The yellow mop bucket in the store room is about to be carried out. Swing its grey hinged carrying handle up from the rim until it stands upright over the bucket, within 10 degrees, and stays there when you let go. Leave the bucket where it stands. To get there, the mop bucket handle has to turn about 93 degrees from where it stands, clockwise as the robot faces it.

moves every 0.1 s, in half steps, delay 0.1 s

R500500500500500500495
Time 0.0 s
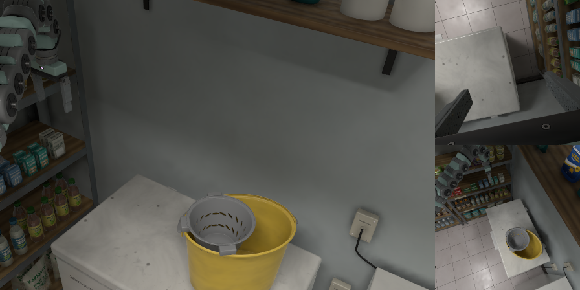C535 R377679546500600500414500551110e379606491

R519506495498502499500e509490499
R551518483493504495500e523488501
R580528471491506492500
R596536463487508490500
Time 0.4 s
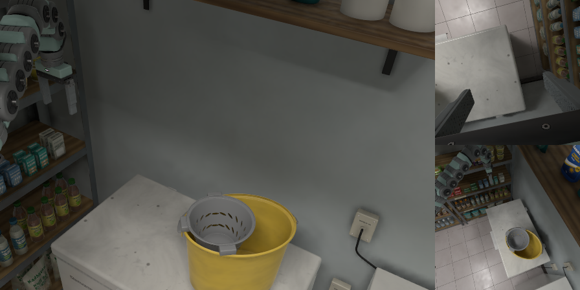C535 R383682544502600497415503552105e381605491

R601534463488508488500
R604536460490508489500
R602536459491508490500e531504494
R601538457492508488500e524516495
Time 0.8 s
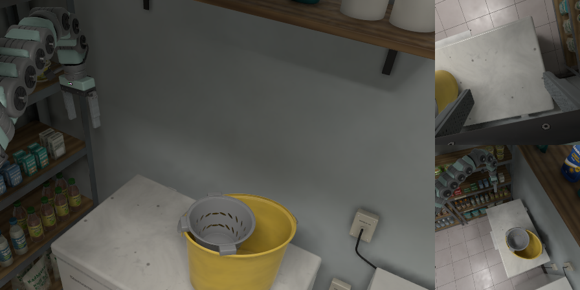C535 R405689536509599489418514556105e390604491

R597542457493508486500e519534495
R602538459493508486500e516550489
R599540458496506485500e507570488
R602540455496506483500e513566486
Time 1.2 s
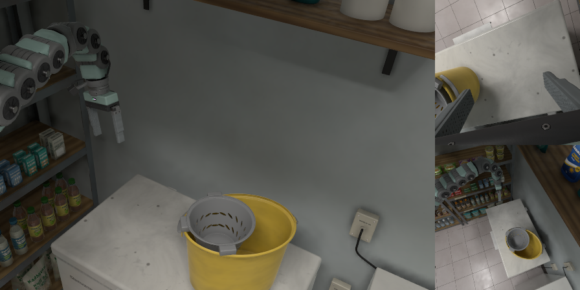C535 R425698527516597483423523560105e396610490

R603538453496508483500
R602536455498508484500
R600538456499506482500
R599540453500504480500
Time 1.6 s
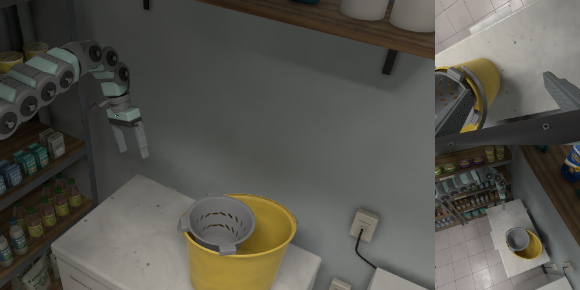C535 R446706518525595480429531563105e401621487

R599538451502504481500
R600538456503504482500
R600538454505504483500
R599538453506504481500
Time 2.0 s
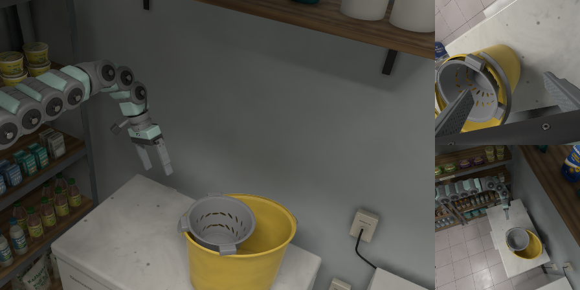C535 R467714508535592480436539566105e408630482

R586534457505504483500
R571526467506502485500
R545514480
R518506493502498494500
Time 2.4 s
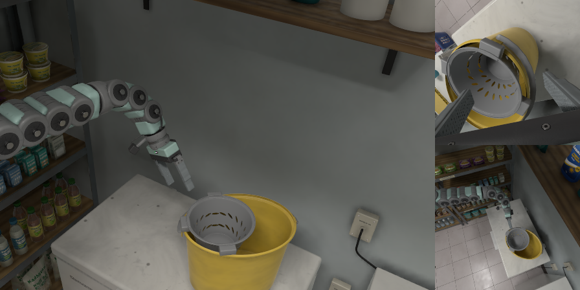C535 R484720500543588482442543569105e414638477

hold
hold
R500500500
B502499500
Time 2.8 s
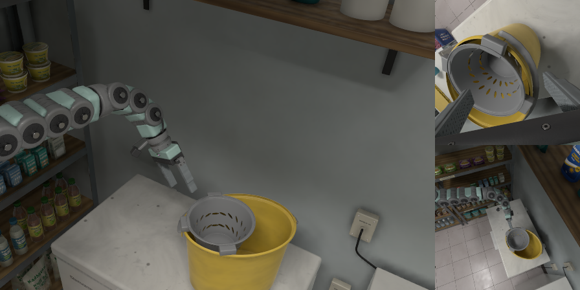C535 R485721500545588483442543569105e414639476

B510496500
B524491500
B535486500
B537485500
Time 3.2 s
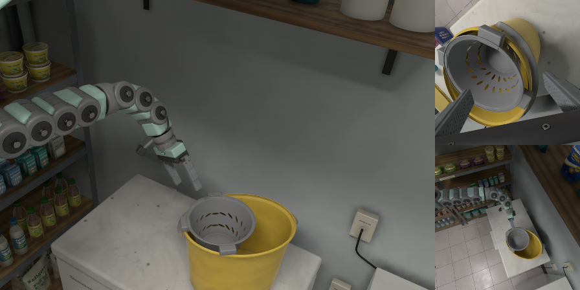C535 R490721504545588483442543569105e418639479

B528488500
B514494500
hold
hold
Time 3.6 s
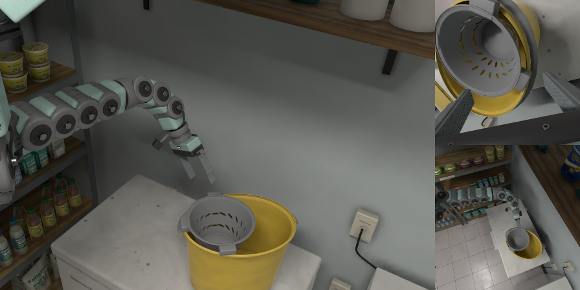C535 R499721511545588483442543569105e429639487

hold
hold
hold
R507530494497498497500
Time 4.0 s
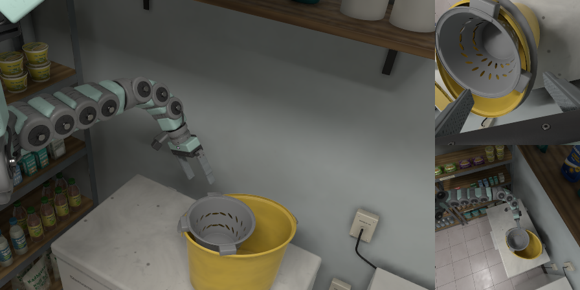C535 R499721510545588483442543569105e428639486

R514558488493498495500
R513576486493498495500
R507576494497498497500
R505580493
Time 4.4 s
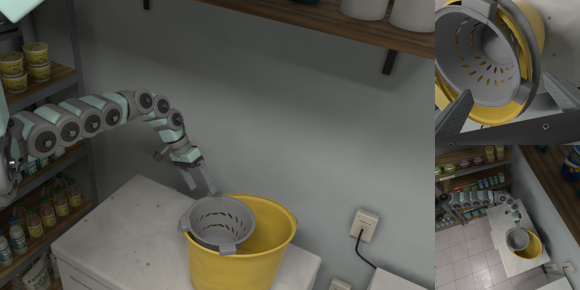C535 R501732509547586480442548566105e430647487

R508580492
R510568491499500497500
R508556491495500496500
R512534492494498493500
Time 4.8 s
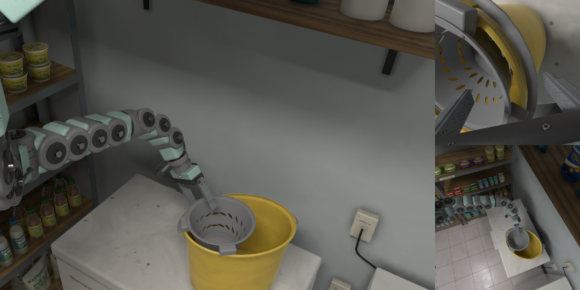C535 R502748507549584478443550565105e432661486

R512520488492498492500
R510506487492498492500
R508496491496500494500
R505482493500500496500
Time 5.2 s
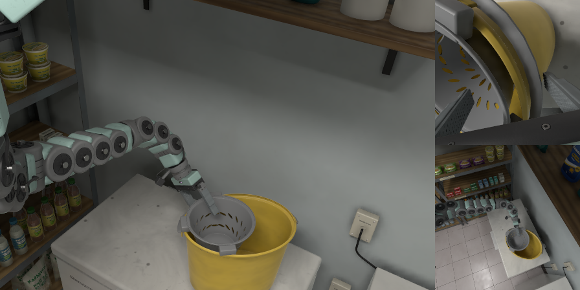C535 R504751505553581474445556562105e432670485

R501470498503500493500
R496460500506500487500
R495454496506502481500
R493450491508504477500
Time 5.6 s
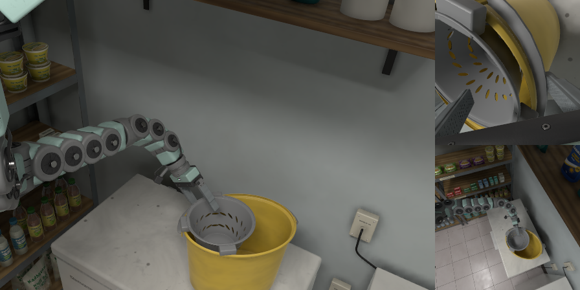C535 R505744504558578476449558564105e428668484

R492448488508506475500
R492446483507508475500
R492446479505512474500e454506480
R490448472505516474500
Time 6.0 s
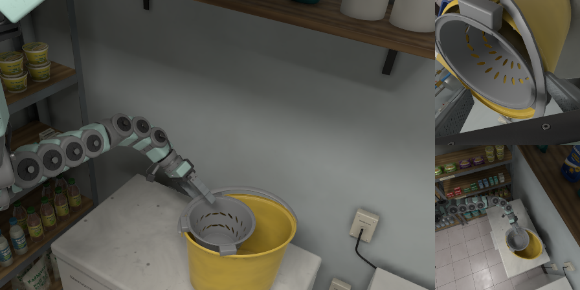C535 R503734501569568478462561570105e417668478

R490450467505518474478
R496462468505520474500
R499478471506524476460
R505490467504528480460
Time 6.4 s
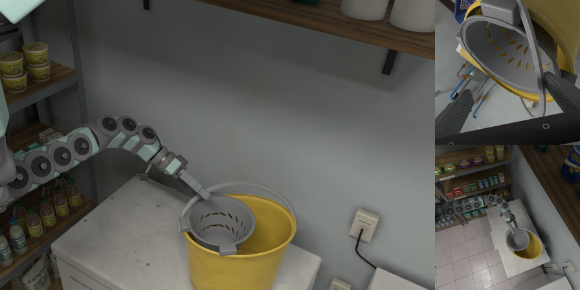C535 R502724495577556471483562576105e411670475

R510500467503528482460
R514508462504530486460
R513510464504530491460
R514508467502528494460
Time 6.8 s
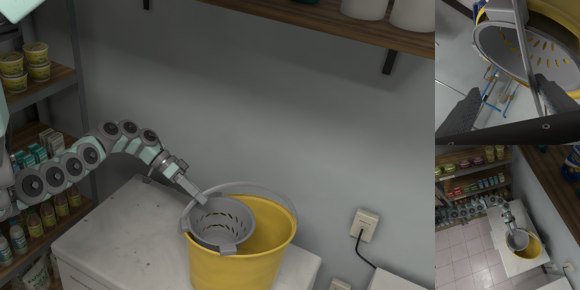C535 R503724488576549457506560580076e415679475

R511506470502524496460
R507502473501518498460e517484522
R504500476501514498466e508478517
Re504486511
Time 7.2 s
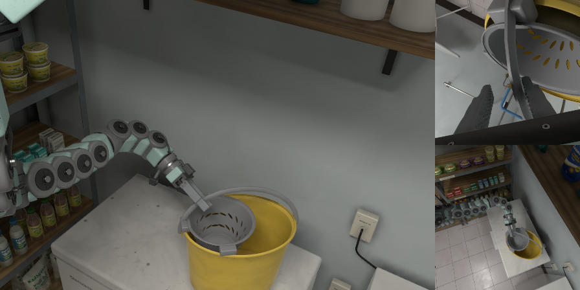C535 R505725482570547446520559578040e419678480

hold
hold
R500500500
hold
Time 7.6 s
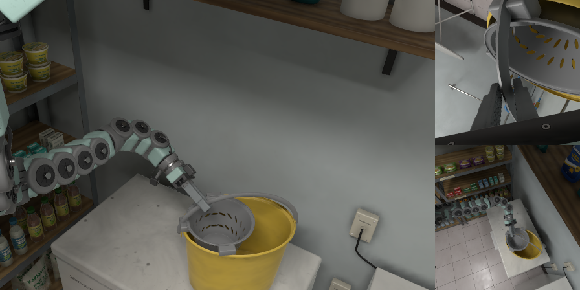C535 R505725481569547445522559578019e420676481

hold
R498502506499500502540
R493500512501500503540
R481490520502502501540e486474522
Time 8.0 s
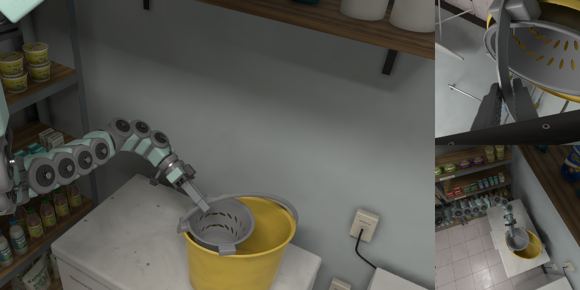C535 R505725482569548445522559578019e420676481

R470482529502500501540e474456530
R462484553507494503540e466454529
R463492571516490503540e467468521
R466502590524486504540e470472515
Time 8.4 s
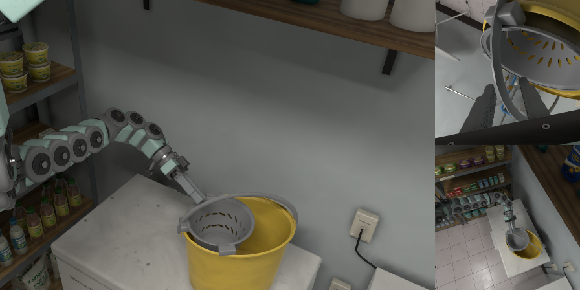C535 R499723490569551449519556581040e415670486

R472508597530484506540e475474507
R478514597530482506540e480480500
R485510585529482504540e483484499
R487490571519488502538
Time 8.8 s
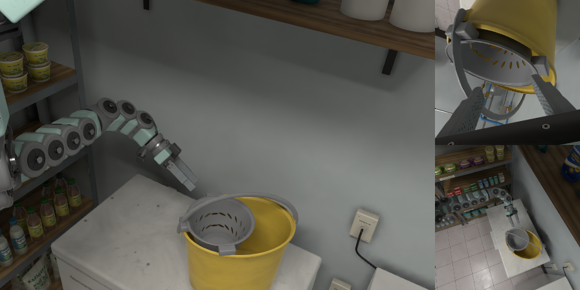C535 R493724509572561468508539592076e410665489

R490470553
R498474530
R499490513
hold
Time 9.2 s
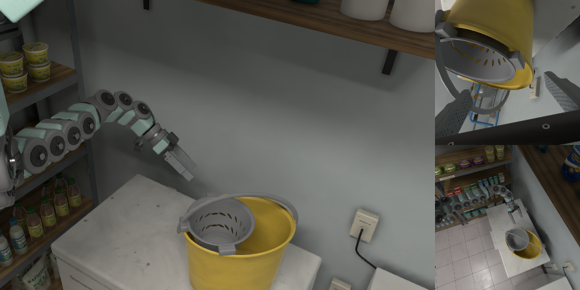C535 R491720518573564474504534594110e409662491

hold
hold
hold
hold
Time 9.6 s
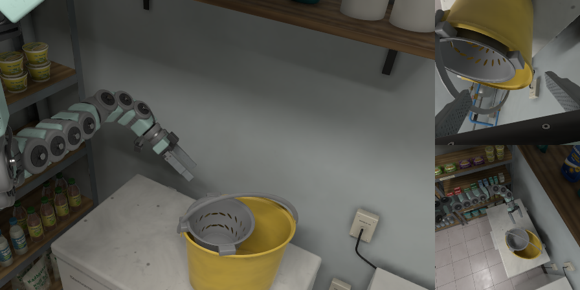C535 R491720518573564474504534594110e410662491

hold
hold
hold
hold
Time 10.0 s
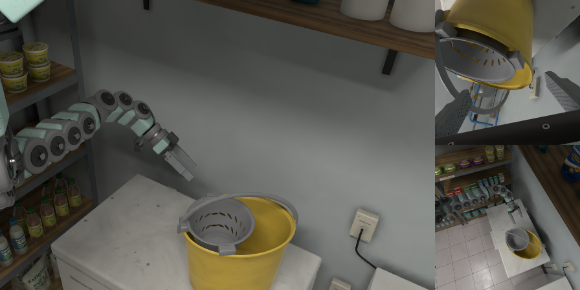C535 R491720518573564474504534594110e410662491

done
